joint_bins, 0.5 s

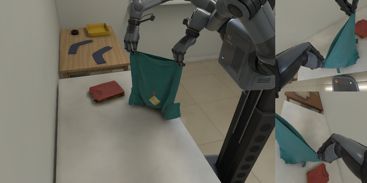R joints 113 77 -121 88 -41 56 128, 567 -213 1176, -9 -17 -98, 44 88 -19, 0, tips 15 39 124, 24 51 125, 6 48 125, -13 48 121. L joints 134 40 -93 133 107 -77 141, 353 -68 1181, -16 -9 -98, -87 -47 18, 0, tips 16 -41 125, 24 -54 126, 6 -51 126, -13 -48 121. Torso joints 754. Base. Camera 657 858 1671, -8 -81 -58, -100 9 2

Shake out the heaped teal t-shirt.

114 99 128 114 130 111 137 0 128 128 128 128 128 128 128 128 128 128 128 128 115 136 103 138 102 139 138 0 128 128 128 128 128 128 128 128 128 128 128 128 128 128 128 128
